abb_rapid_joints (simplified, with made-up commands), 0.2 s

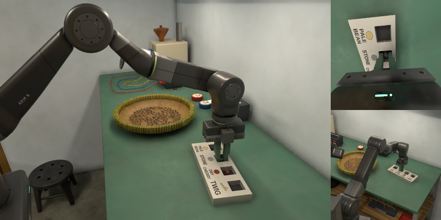R joints 12 62 48 0 70 -80, 713 -202 26, 0 0 -100, 93 -37 0, 14. Torso joints 417. Camera 295 -656 467, 42 81 -42, 88 -48 -5
MoveAbsJ [11.7,62.4,47.7,-0.1,69.9,-79.7], v10, fine, tool0;
g_MoveTo 13.7;
Set_torso [417.0];

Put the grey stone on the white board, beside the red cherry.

MoveAbsJ [12.0,62.5,47.7,-0.1,69.9,-80.0], v20, fine, tool0;
g_MoveTo 10.7;
